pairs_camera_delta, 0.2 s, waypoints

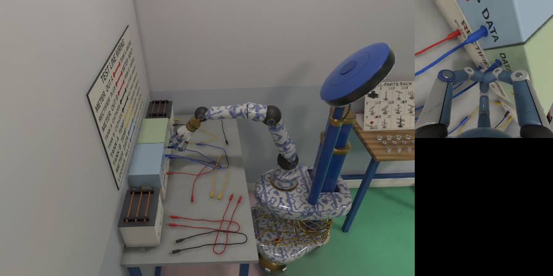R -173 48 1544, -59 65 48, -46 -76 47, 0, tips 0 -9 133, 5 3 131, -7 5 133. Base. Camera 1134, -3 -78 -63

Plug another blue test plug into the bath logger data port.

position x=-5 y=-1 z=+0 rotation rx=-0.3 ry=-0.4 rz=+0.5 thumb thumb_x=+0 thumb_y=+11 thumb_z=-8 index index_x=-11 index_y=-7 index_z=-9 middle middle_x=+15 middle_y=-10 middle_z=-13
